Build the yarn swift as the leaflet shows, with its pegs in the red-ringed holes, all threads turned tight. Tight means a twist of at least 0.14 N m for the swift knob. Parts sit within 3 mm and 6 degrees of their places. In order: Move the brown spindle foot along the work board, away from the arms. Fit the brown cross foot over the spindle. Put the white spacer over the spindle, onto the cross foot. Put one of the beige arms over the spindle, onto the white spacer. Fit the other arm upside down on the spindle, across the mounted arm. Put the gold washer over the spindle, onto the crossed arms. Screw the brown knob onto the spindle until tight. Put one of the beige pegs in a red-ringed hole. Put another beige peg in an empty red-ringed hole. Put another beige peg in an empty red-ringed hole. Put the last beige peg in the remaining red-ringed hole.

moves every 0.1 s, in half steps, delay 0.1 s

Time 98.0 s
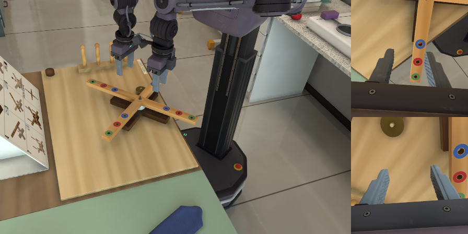C542 R471691524499600500460500409060e440588581 L507669473500600500541500591044e574575452

R571546499500466500500 L601498427e603496467
R547530499500478500500 L602500429e604498476
R525514500500488500500 L602500429e606500484
L601500427
L601498427
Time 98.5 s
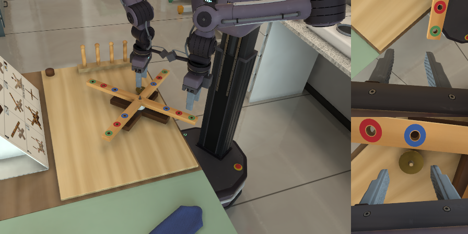C542 R483699523499600500478500402060e441592571 L534669452499600500541500591044e604575446

R500498500 L600498428
L597500432
L590500436e578510516
L570498449
L546498467
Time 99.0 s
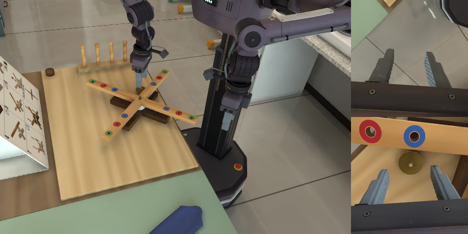C542 R483699523499600500478500403060e441592571 L558669434499600500541500591044e628579449

L523498485
R499500503 L507498496
L501498502
L500498504500500500500
hold
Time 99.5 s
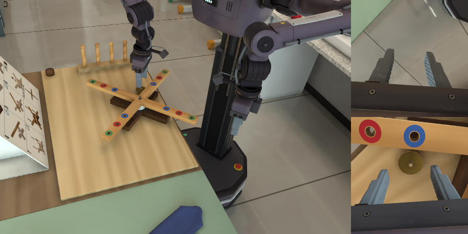C542 R482699523500600500478500403060e441592571 L561669432500600500541500591044e630580450

hold
hold
R499498503 L498500501
L497500502
R499500503
hold
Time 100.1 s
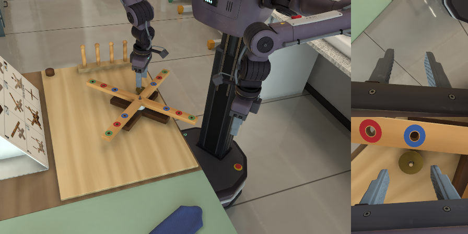C542 R482699523499600500478500403060e441592571 L561669432500600500541500591044e630580449

L502498503
R501500502
R500508500499500498500
R497518499
R498532501
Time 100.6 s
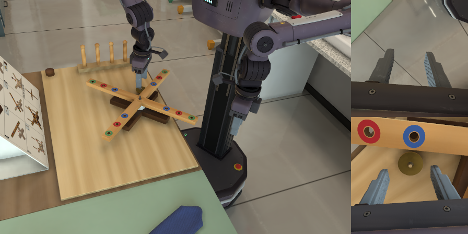C542 R482701522500600500478500403060e441593571 L561669432500600500541500591044e630580449

R501542502
R501534502
R501522502498500501460
R501512502498500501460
R499504503500500500460
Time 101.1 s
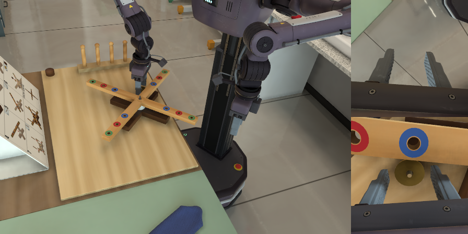C542 R482709522500600500478500403060e441598569 L561669432500600500541500591044e630580449

hold
R501498502500500500460
R501498502500500500460
R501498502500500500490
R501500502500500500490
R501500502500500500490
hold
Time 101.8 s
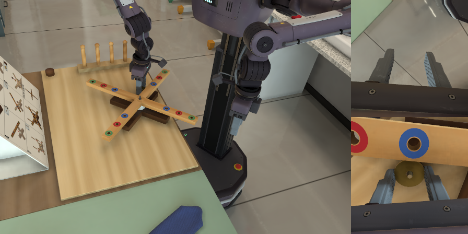C542 R482709522500600500478500403042e441598568 L561669432500600500541500591044e630580450

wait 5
R499490503
R499478503
R501458502
R501440502e497464515
R500428500e499458514
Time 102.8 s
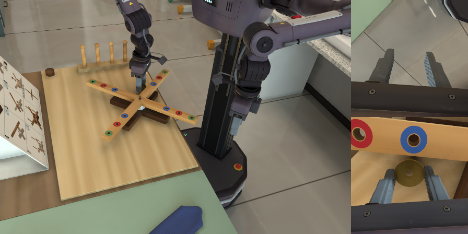C542 R482702522500600500478500403042e441593571 L561669432500600500541500591044e630579449

R501426493e502460508
R502438476e506468490
R503456452e509476467
R503476427e517488440
R504492408e522498426
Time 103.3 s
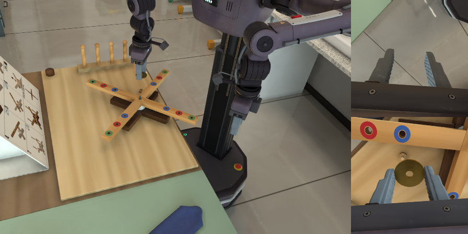C542 R482687515500600500478500403042e443586566 L561669432500600500541500591044e630579449

R505512408e526506424
R505526419e529512429
R503526443e522518449
R502520467e513516470
R500512488
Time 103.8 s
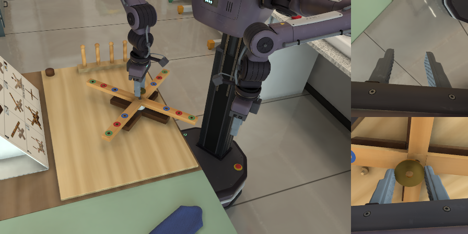C542 R483691493500600501478501403042e449589549 L561669431500600500541500591044e630579450

hold
hold
hold
hold
R501500502
R501504502
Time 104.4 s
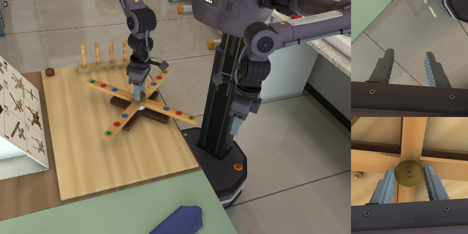C542 R483692492500600500478500403042e449589549 L561669432500600500541500591044e630580450

R502508503
R500508504
R499508503
R499508503
R501508502
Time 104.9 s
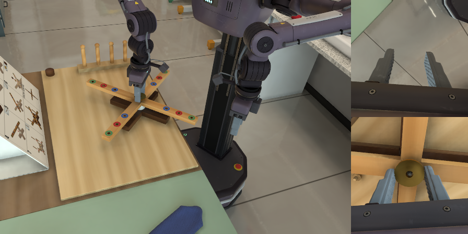C542 R483695492500600500478500403042e450591548 L561669432500600500541500591044e630580450

R501506502
hold
R499500503
R499500503
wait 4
R498500505
hold
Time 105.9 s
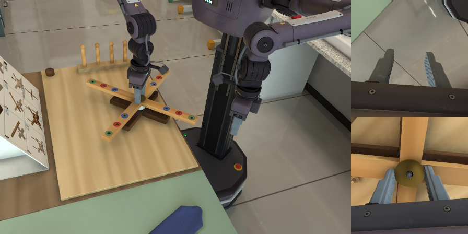C542 R483696492500600500478500403042e450591548 L561669432500600500541500591044e630580450

hold
hold
R499500503500500500516
hold
hold
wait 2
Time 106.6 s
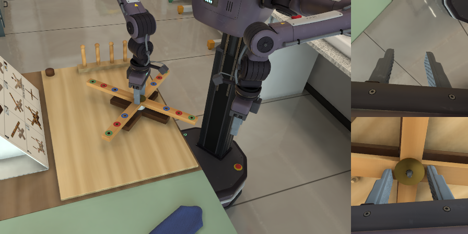C542 R483696492500600500478500403058e450591548 L561669432500600500541500591044e630580449

hold
R499496503
R499484503
R491474508500494500500
R473470517500486500500
R448474529500476500500
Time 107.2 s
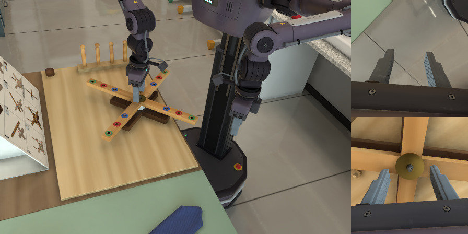C542 R481692494500600500483500402058e448588552 L561669432500600500541500591044e630580450

R421486542499466498500e476478559
R404496549499458498500e477478566
R396500552500452500500
R394500553500450500494e480502571
R394498553498452501500e481514573
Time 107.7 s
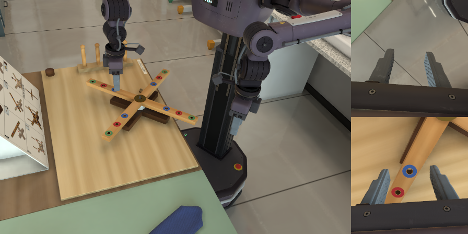C542 R455690506501600500522500403058e442584570 L561669432500600500541500591044e630580450

R393500555498452501500e485520568
R393500555500450500500e491516558
R393500555501450502500e495518544
R394498553501450502500e497514531
R395498554500450500500
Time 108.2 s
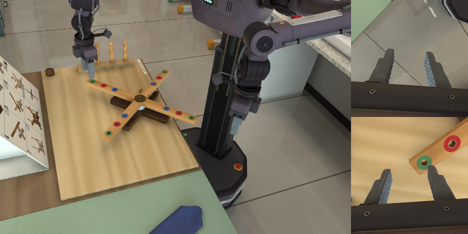C542 R425690521501600500563500423052e440589587 L561669432500600500541500591044e630579450

R396498552500450500500e499512514
R396500552499450503500e498518505
R397508553501450502500e498520492
R399518550500452500500e496522477
R407538547500456500500e496532461
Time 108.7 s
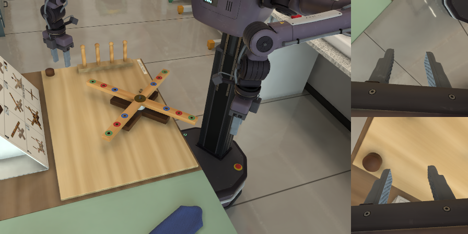C542 R396692535501600500591499459052e439593588 L561669432500600500541500591044e630579449

R427544537499464503500e498538460
R452534525499476503500e500538468
R476518514499488503500 L503498501
R494506506
R501498502500498500500
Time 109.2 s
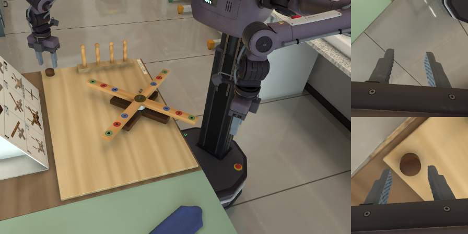C542 R384701541500600500597500478052e439600583 L561669432500600500541500591044e630580450

hold
hold
hold
hold
hold
R506496499
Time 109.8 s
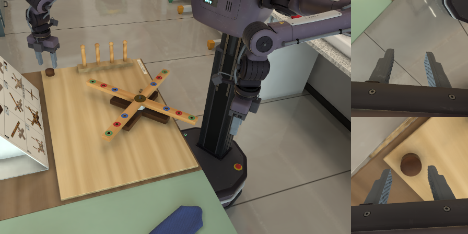C542 R384701541501600500598499478052e439600582 L561669432500600500541500591044e630580450

hold
R505496502
hold
R503498501
hold
R503504501
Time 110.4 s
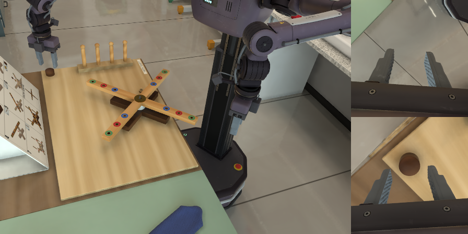C542 R384700541501600500598499478052e439600582 L561669432500600500541500591044e630580450

R503512501499500503500
R503524501
R504538503
R503536501
R503526501500500500460
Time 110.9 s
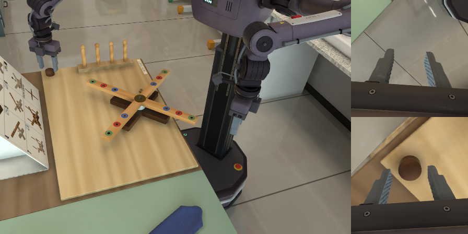C542 R385707541500600500598500478052e439604580 L561669432500600500541500591044e630580450

R503512501500500500460
R504504503500500500460
R504500503
hold
R503498501500500500462
